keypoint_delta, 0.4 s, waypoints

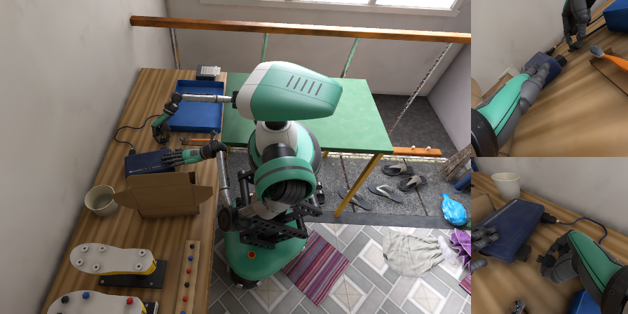R -328 1067 924, 15 86 -49, -96 0 -28, 15, tips 15 26 124, 16 68 126, 6 45 62, -10 42 56, -22 41 51. L -205 1100 798, -34 94 -1, 94 34 3, 36, tips 56 -104 74, 26 -150 89, 4 -160 93, -18 -151 90, -40 -126 81. Base. Camera 1094, 3 79 61, 100 -3 0

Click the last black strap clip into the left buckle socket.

R498501500485501496515500505t502513497i501486497m500499501r500500500l501499501 L493511498501496501528511502t501500500i501509511m501513516r501512514l501504506 B500500500
